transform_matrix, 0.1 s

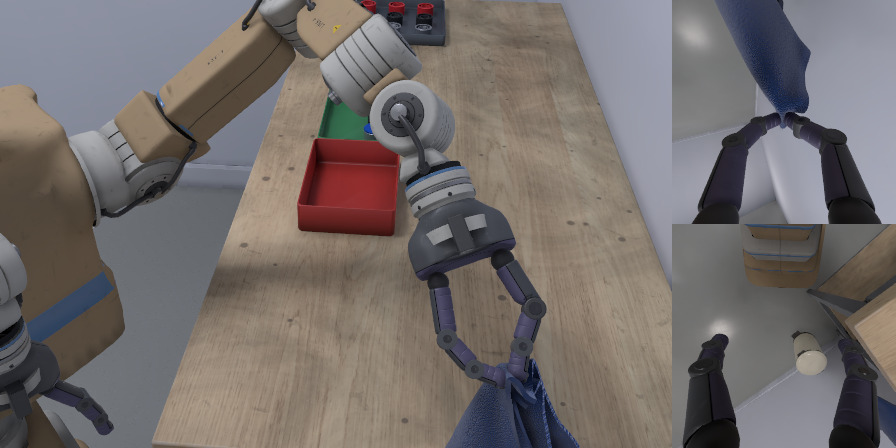R 283 22 967, 0 0 -100, 0 100 0, 126, tips 0 -74 146, 0 74 147. L 581 356 1119, 75 -20 -63, 46 84 28, 0, tips 0 7 146, 0 -10 146. Camera 851 -51 1603, -63 51 -58, 63 78 0
right matrix: -1.000 0.000 -0.003 0.283 0.000 1.000 -0.003 0.022 0.003 -0.003 -1.000 0.967; gripper: 0.126; thumb: 0.000 -0.074 0.146; index: 0.000 0.074 0.147
left matrix: -0.473 0.458 0.752 0.581 0.500 0.843 -0.198 0.356 -0.725 0.283 -0.628 1.119; gripper: 0.000; thumb: 0.000 0.007 0.146; index: 0.000 -0.010 0.146

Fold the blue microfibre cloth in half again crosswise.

right matrix: -1.000 0.000 -0.001 0.283 0.000 1.000 -0.002 0.022 0.001 -0.002 -1.000 0.967
left matrix: -0.475 0.460 0.750 0.580 0.504 0.841 -0.197 0.356 -0.721 0.284 -0.632 1.114; thumb: 0.000 -0.025 0.124; index: 0.000 0.034 0.113
